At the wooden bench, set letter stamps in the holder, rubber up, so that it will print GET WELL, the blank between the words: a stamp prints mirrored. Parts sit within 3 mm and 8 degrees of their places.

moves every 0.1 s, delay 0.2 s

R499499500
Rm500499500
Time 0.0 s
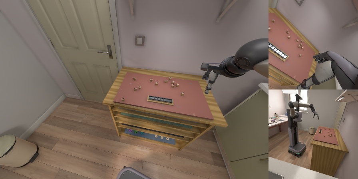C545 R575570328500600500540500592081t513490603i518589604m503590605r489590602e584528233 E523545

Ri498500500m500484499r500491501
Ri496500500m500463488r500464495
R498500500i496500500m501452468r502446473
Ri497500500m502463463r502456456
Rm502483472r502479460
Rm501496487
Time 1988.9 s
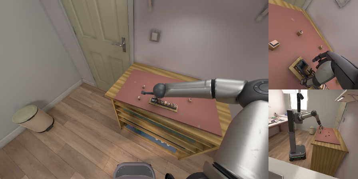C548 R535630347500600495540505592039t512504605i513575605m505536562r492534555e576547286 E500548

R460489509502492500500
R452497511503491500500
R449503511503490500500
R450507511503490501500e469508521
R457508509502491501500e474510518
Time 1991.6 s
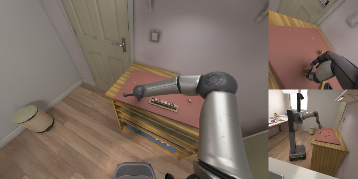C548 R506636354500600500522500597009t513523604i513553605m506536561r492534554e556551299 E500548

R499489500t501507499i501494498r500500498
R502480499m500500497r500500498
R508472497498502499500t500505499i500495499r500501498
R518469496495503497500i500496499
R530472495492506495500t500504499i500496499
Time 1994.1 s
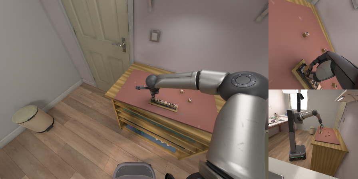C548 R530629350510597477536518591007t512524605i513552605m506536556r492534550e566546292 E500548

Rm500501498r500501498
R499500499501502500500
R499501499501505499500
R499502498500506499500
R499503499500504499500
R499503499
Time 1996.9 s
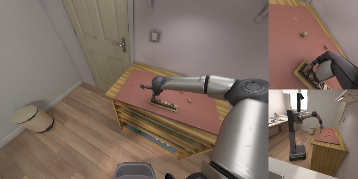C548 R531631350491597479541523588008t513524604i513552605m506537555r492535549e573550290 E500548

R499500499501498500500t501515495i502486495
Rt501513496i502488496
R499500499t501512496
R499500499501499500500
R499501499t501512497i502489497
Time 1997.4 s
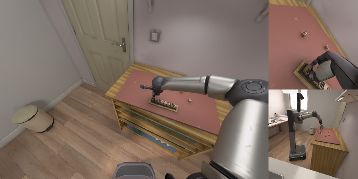C548 R531632350492598480540522589007t513525604i513552605m506537553r492536547e574550289 E500548

R499501499i502488496
R499501499t501513496i502487495
R499502499
Rt502512497i502489497
Rt502513496i502488496
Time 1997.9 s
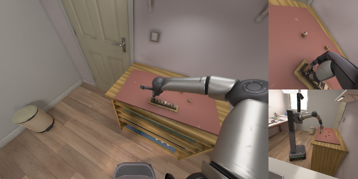C548 R531632350492598480539521589008t513524604i513552605m506537553r492536547e574550290 E500548

Rt502516495i503486495
Ri502486495
hold
Rt501515495
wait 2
R499502500501500500500
R499502499502500499500
R499502498504500498500
R498502497507500496500t502517495i503485495
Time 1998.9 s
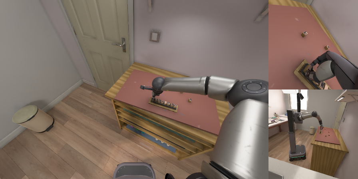C548 R531632350492598481539521590008t513524604i513551605m506537553r492536547e574551290 E500548

R497502496510500495500
R497502496511500495500
R497502496510500496500
R497502497507500497500t501515496i501486495
R498502498504500498500
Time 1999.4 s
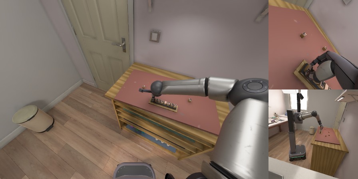C548 R531633350497600491540509591007t513525604i514552605m506537553r492536547e573549289 E500548

Rt502513496i501487495
Ri502489496
Rt502512497i502490497
Ri502489497
Rt502515495i502486495
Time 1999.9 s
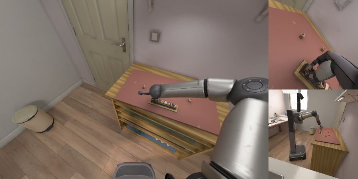C548 R531633349499600498540502591008t513524604i513552605m506537553r492536547e573549289 E500548

Rt502515496
Rt502514496i502487496
Ri502488496
Rt502513496
Ri501489496
Rt501507498i501494498
R499501500t500501500i500499500
Rt500499500i500501500
R499500500t500497500i500503500
Rt500497500i500504500
R499499499t500497500
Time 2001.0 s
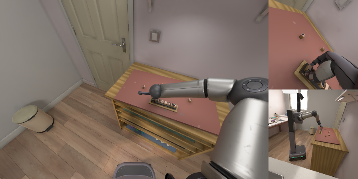C548 R531633349499600498540502591010t513523605i513553605m506537553r492536547e573549289 E500548

Ri500503500m500500502r500499502
Rt500499500i500502500m500500505r500499504
Rr500499504
Rm499500505r500499505
Rm499500504r500499504
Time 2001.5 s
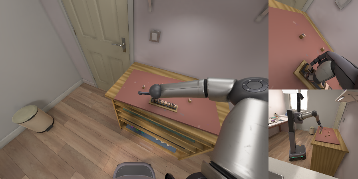C548 R530633349499600498540503591015t512520604i513557605m506537556r492535550e573548289 E500548

Ri499501500m499499504r500499504
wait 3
Rt500497500i500503500
R499498500t500489500i500511500
R499489500t500485500i500515500
R499478499
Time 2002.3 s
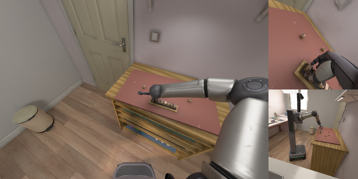C548 R530633349499600498540503591016t512519604i513559605m505536562r492534556e573548289 E500548

R500464498
R503453496
R514448487
R527450476501500500500
R542462463
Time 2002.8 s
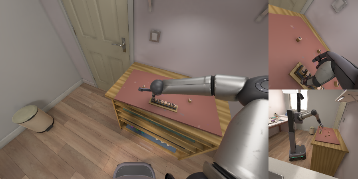C548 R531623349499600498540502591038t512505604i512574605m505536562r492534556e575544285 E500548

R552475455501500499500e555518437
R557487451501500499500
R555495452
R545499459e542569442
R533501469e528571458
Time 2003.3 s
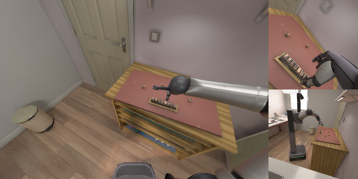C548 R549607335500600500541501591039t512504604i512574605m505536562r492534556e593545263 E500548

R520501481500500499500e515553474
Re506527487
hold
hold
hold
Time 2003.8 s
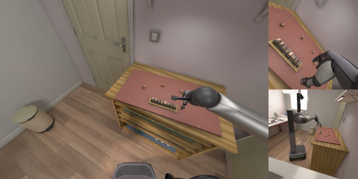C548 R562607322500600500540500592039t512504604i512574605m505536562r492534556e605569245 E500548

hold
hold
R499500500
R499500501
hold
R499500501
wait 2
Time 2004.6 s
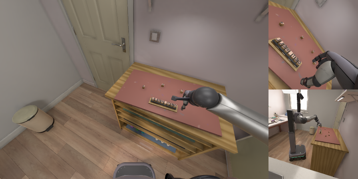C548 R562608322500600500540500591039t512504604i512574605m505536562r492534556e605569245 E500548

hold
hold
hold
hold
hold
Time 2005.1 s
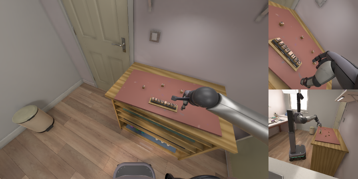C548 R562608323500600500540500591039t512504604i512574605m505536562r492534556e605569245 E500548

hold
hold
hold
hold
hold
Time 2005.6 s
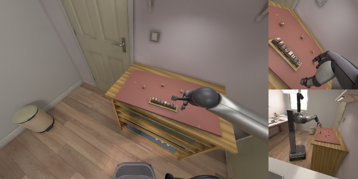C548 R562608323500600500540500591039t512504604i512574605m505536562r492534556e605569245 E500548

done
